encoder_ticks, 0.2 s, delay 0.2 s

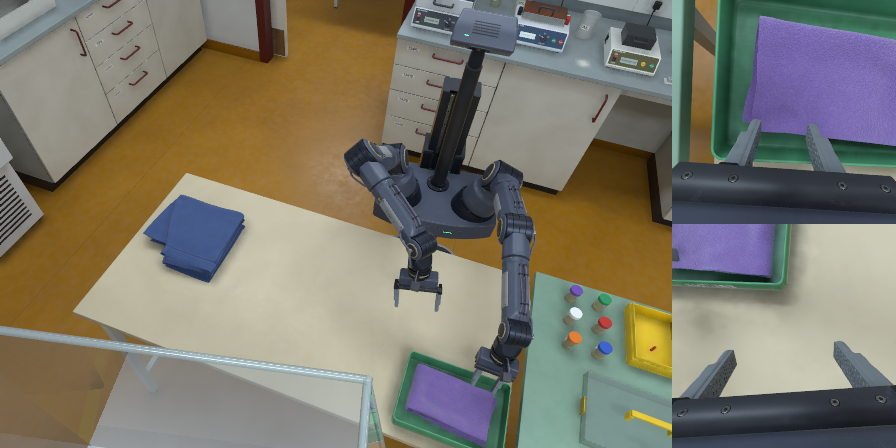R joints 0 48 33 81 -52 56 48, 586 -35 151, 28 14 -95, 2 -99 -14, 110. L joints -6 73 -25 29 10 61 -12, 757 196 71, 30 -9 -95, -14 -99 5, 50. Torso joints 494. Base. Camera 1356 -182 1410, -63 -10 -77, -21 98 5
2047,2595,2424,2968,1461,2684,2598,110,1981,2882,1767,2380,2165,2746,1906,50,494,0,0,2048

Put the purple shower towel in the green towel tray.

2047,2595,2424,2968,1461,2683,2598,110,1986,2879,1769,2358,2166,2776,1907,50,494,0,0,2048
